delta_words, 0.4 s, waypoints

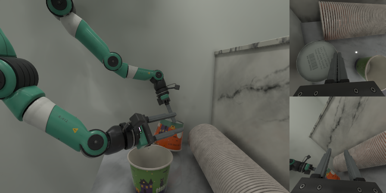R 92 168 473, 89 -5 46, 33 76 -56, 40. L 146 268 792, 35 90 -26, -9 -25 -96, 0. Base. Camera 473, 0 18 98, 100 1 0

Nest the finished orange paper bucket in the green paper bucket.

R left 31 up 28 away 13 tipnear 12 ccw 5 tipright 17 close 3 L right 19 up 62 near 59 tipnear 19 ccw 13 tipleft 10 close 1 B500500500
